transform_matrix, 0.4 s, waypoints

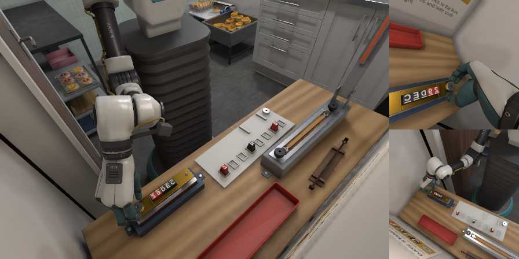R 554 -330 79, -1 0 -100, 86 -52 0, 30, tips 16 24 124, 24 69 125, 7 69 125, -10 41 60, -22 40 54. Base. Camera 819 -276 551, -62 28 -73, 48 88 -8
matrix: 0.518 0.855 -0.007 0.554 0.855 -0.518 -0.002 -0.330 -0.005 -0.005 -1.000 0.079; gripper: 0.030; thumb: 0.016 0.024 0.124; index: 0.024 0.069 0.125; middle: 0.007 0.069 0.125; ring: -0.010 0.041 0.060; little: -0.022 0.040 0.054
base: 0.000 0.000 0.000

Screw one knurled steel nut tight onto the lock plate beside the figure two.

matrix: -0.363 0.932 -0.001 0.555 0.932 0.363 -0.001 -0.331 0.000 -0.001 -1.000 0.077; gripper: 0.031; thumb: 0.015 0.024 0.124; ring: -0.010 0.040 0.064; little: -0.021 0.040 0.059
